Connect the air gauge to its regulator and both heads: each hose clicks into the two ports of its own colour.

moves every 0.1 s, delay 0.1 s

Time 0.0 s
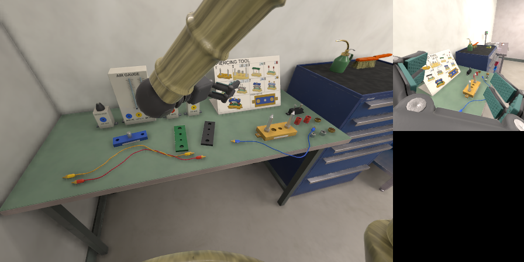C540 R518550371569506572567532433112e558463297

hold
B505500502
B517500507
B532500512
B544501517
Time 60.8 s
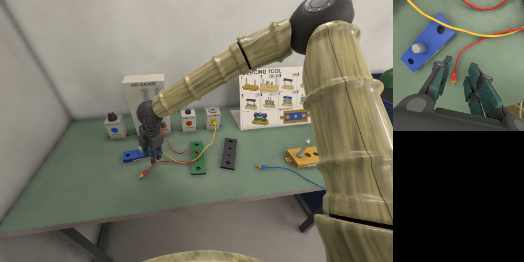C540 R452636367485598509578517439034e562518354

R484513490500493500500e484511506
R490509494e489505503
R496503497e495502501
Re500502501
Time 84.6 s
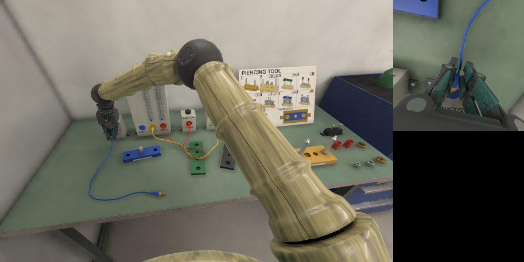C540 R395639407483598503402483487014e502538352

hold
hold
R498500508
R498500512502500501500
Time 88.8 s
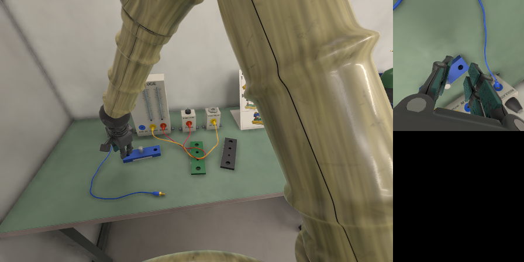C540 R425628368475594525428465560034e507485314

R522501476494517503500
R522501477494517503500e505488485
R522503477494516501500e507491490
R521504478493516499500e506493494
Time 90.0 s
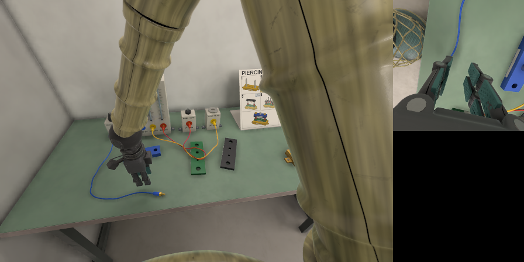C540 R452637339500600507489493599033e509478307

R513513487500505499500e497502502
R507508492500502500500e499502502
R503504495e500501502
Re501501501
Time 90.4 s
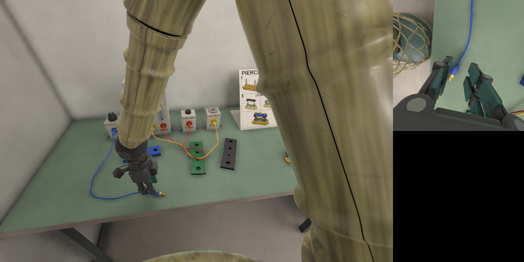C540 R456641335501600507494493600034e509479307

hold
hold
R499503500e500503505
R499508501499500499500e499507511
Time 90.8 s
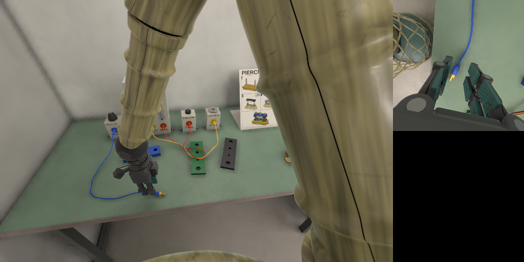C540 R456641335501600507494493600034e509479307

R499514501497500497500e495514517
R498519501496499495500e493519521
R498520500496499496500e494520522
R498518500498500498500e493516516
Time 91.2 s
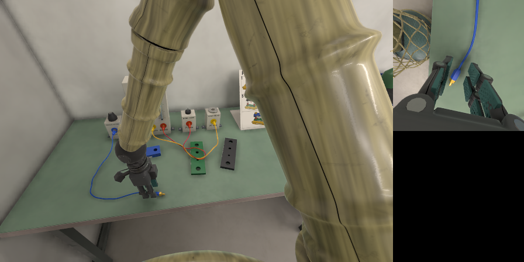C540 R456648335506600502493498600034e507484314

R500513500499500499500
R500508499
hold
hold
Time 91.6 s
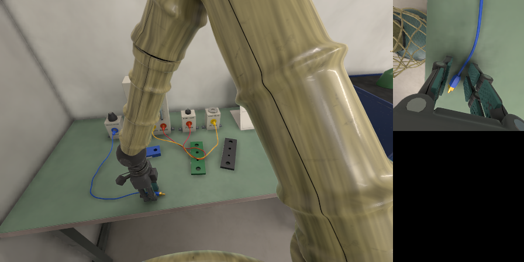C540 R455653336507600501493500600034e505490319

R500502500500500500466
hold
hold
hold
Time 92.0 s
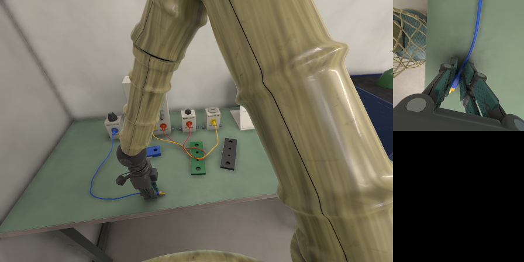C540 R455653336507600501493500600015e505490319

hold
hold
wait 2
R499495501
R498488504500499500500
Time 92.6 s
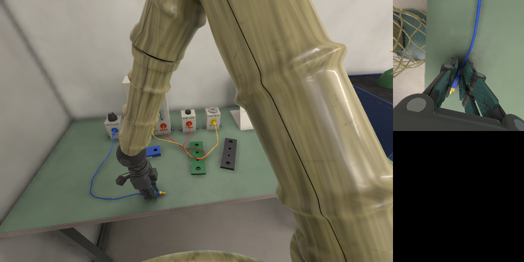C540 R455653336507600501493500600014e505489319

R497476509500496500500
R495468512501492501500e530488502
R494469515502488504500e532488502
R494476515504485507500e527489500
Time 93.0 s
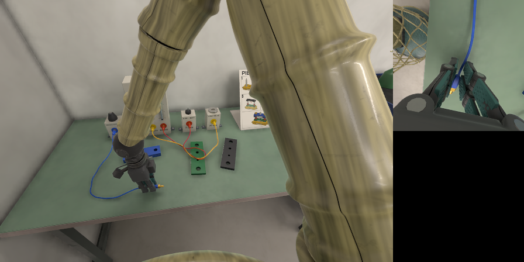C540 R454642340506600503484498599014e516484319

R494481515506485508500
R494485515508485509500
R493486517509486509500
R493488518509486508500
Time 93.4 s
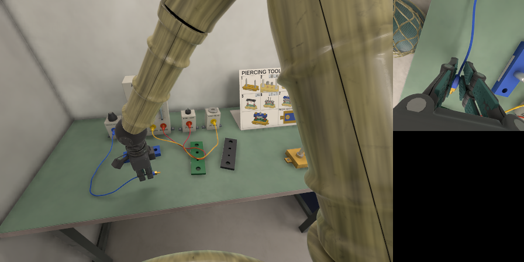C540 R451635346494599511465488593014e522481317

R492490520510485506500e502494491
R491491522510485504500e500497495
R490493525508484502500e502502504
R490495526507483499500e506507512
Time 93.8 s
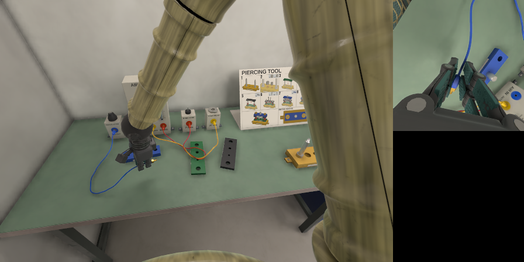C540 R448630355481596522447471580014e524478314

R490498527506483497500e510513520
R490499528506483496500e511516524
R489500528506483496500
R489500527505483496500
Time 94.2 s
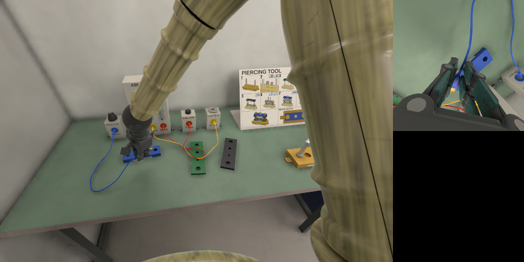C540 R443628368478594525425467558014e530486326

R489500527505483496500
R490501528505483496500
R491503527503482495500e515528529
R490504527501482495500e518533532
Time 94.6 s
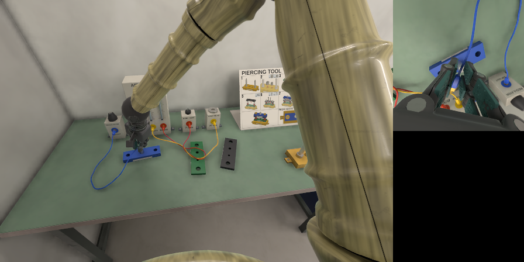C540 R438629381478594526411470534014e535496338

R491507528500482495500e515536530
R491508526500482495500e512536528
R491510524500482496500
R493512524500483496500
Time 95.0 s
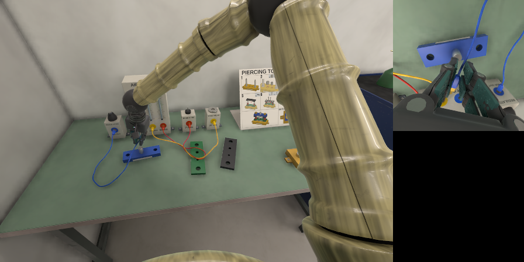C540 R435632392480596520403478508014e541512350

R494517523501485497500
R494518521502488498500
R496516516502493499500e498520510
R498511510501497500500
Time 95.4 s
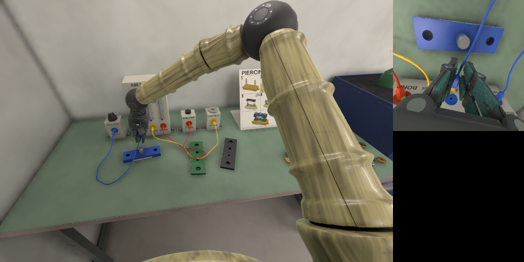C540 R432639402481597516402483487014e540524356

R500505504
hold
hold
hold
